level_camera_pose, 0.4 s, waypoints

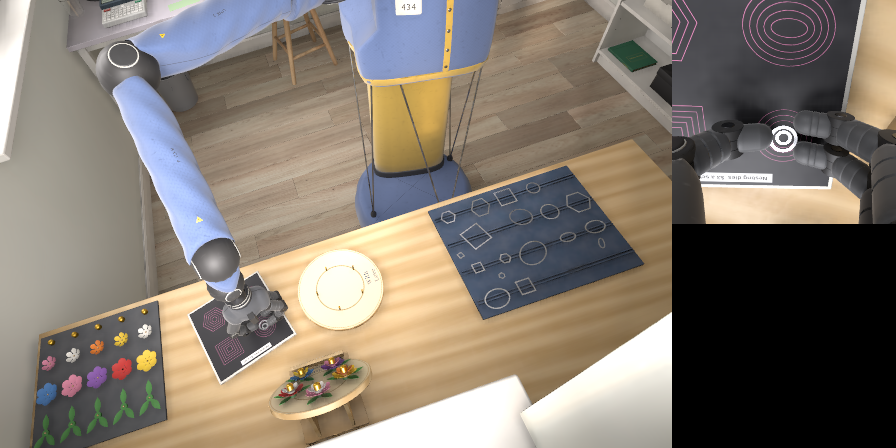R -329 1051 372, 2 100 2, 85 -2 53, 17, tips 0 -21 158, 15 17 159, -15 20 160. Base. Camera 1848, -11 84 53, 99 13 0
R418763343502600502585498553017t500500500i500500500m500500500 B500500500

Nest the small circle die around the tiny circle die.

R418763343501600502585498553014t500501499i500501500m500499500 B500501500
